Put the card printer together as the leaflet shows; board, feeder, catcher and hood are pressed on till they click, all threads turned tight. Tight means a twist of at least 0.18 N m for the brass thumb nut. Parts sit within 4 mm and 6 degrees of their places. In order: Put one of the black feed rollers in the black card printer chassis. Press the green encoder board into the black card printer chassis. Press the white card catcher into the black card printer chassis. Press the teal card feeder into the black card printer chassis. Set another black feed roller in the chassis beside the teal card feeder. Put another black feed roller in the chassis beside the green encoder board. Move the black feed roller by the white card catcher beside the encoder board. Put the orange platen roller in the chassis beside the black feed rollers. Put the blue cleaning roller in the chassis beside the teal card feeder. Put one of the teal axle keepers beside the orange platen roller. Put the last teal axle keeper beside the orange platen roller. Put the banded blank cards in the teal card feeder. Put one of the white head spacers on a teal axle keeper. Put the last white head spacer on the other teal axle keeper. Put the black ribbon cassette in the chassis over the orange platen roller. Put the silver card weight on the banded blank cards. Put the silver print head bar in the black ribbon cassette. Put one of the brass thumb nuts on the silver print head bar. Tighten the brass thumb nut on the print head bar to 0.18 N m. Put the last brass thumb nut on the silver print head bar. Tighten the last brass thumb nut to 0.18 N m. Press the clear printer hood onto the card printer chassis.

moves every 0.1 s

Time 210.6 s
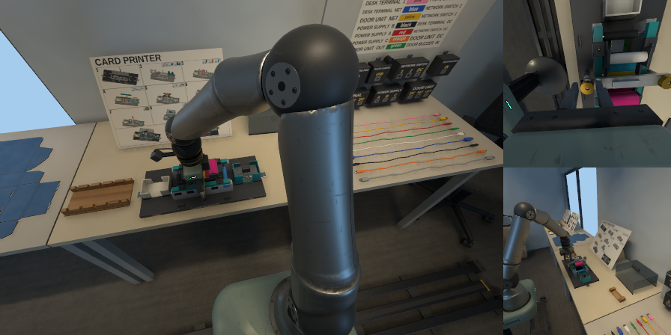C551 R458643348500600500468500595033e516530306 E489550

R500501500500449500500
R500500500500450500500
R500500500500450500500
R500500500500449500500
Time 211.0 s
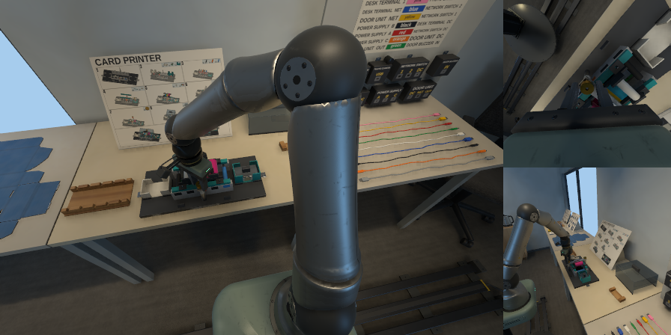C551 R458643348500600500415500553033e520531310 E489550

R500500500500449501500
R500500500500450501500
R500501500500449500500
R500500500500461500500e512507513
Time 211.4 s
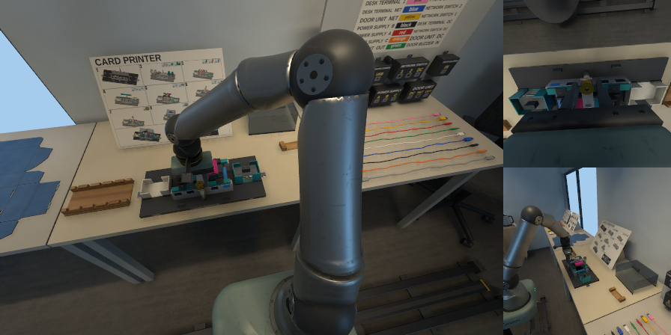C551 R458644348500600499405500470033e525534316 E489550

R500500500500482500500
R500500500
hold
R500500500500500500467
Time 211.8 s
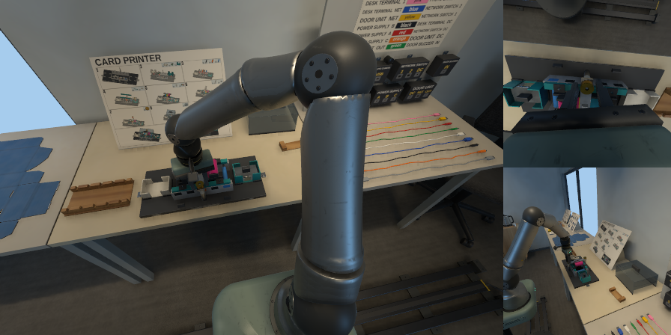C551 R458644348500600500408500462033e527535318 E489550

hold
hold
hold
R500500500500512500500
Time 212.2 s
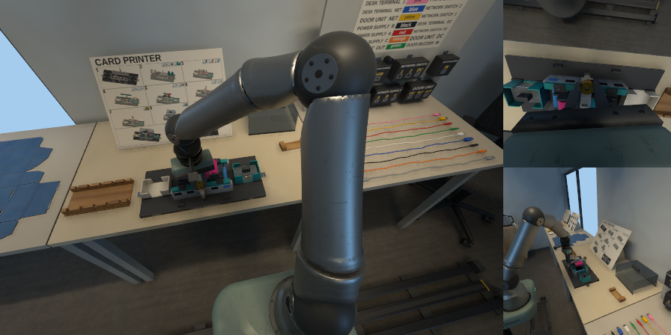C551 R458644348500600500408500462023e527535318 E489550

R500500500500533500500
R500500500500547500500
R500500500500551500500
R500500500500551500500
